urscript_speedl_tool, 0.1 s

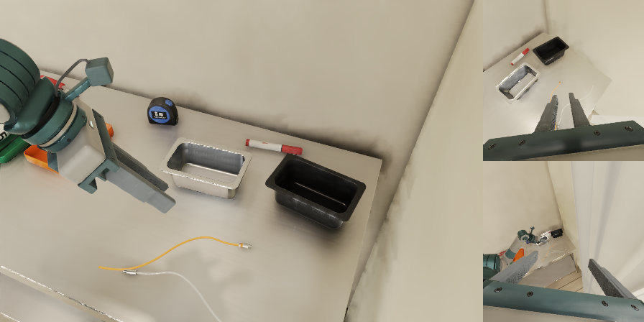R -277 25 -172, 48 62 62, 58 31 -75, 128. L -126 444 369, 52 85 10, 41 -14 -90, 28. Camera 650, -1 71 70, 100 2 0

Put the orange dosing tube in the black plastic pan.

speedl(in_tool([0.000, 0.000, 0.000, 0.00, 0.00, 0.00]), a=5) # right
rq_move(0) # right
speedl(in_tool([-0.136, -0.074, 0.142, 0.39, -0.17, -0.19]), a=5) # left
rq_move(199) # left
